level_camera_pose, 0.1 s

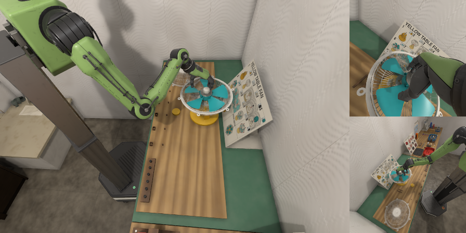R 94 664 713, 0 100 0, 100 0 1, 70, tips 15 4 124, 21 89 125, 4 89 125, -11 94 121. Base. Camera 887, -5 79 61, 100 7 0
R523666428500600500600500501070t500500500i500500500m500500500r500500500 B500500500

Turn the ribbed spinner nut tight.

R523666423500600500600500492070r499495501
